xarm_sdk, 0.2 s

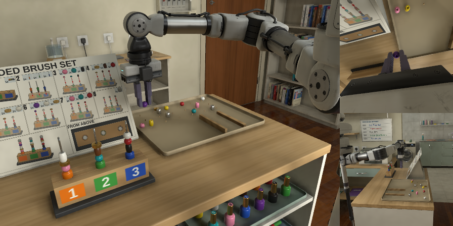R 685 223 145, 1 -2 -100, 0 -100 2, 18. Base. Camera -18 516 426, 81 -44 -39, -49 -87 -3
arm.set_servo_cartesian([685.1, 222.7, 145.0, 178.7, -0.6, 0.1])
arm.set_gripper_position(138)
base.move(0.0, 0.0, 0.0)

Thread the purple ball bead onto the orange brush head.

arm.set_servo_cartesian([658.4, 263.4, 173.5, 178.8, -0.4, 0.1])
arm.set_gripper_position(100)
base.move(-0.1, 0.1, 0.0)
